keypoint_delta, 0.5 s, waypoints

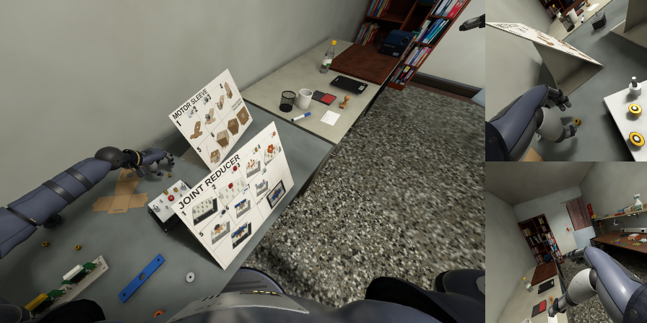R 441 70 372, -1 40 92, 94 -31 14, 96, tips 15 -12 123, 21 106 124, 4 106 125, -13 107 122, -28 104 102. L -321 591 426, 5 100 7, -51 8 -86, 35, tips 15 -22 125, 24 -72 126, 6 -72 126, -10 -40 65, -22 -40 59. Base. Camera 654, 0 79 62, 100 0 0

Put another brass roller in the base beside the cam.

R500500500 L497512502504499507498500496t500494500i500506500m500506500r500500501l501500500 B500500500
